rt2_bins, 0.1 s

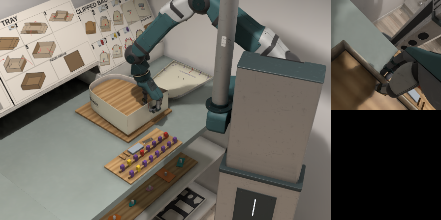R 102 483 902, 15 30 -94, -22 -92 -33, 21, tips 15 29 125, 21 65 126, 4 65 125. Base. Camera -1245 -62 1979, 75 27 -60, 34 -94 1

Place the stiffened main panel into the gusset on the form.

0 128 127 133 128 128 128 199 128 128 128 128 128 128 128 128 128 128 128 128
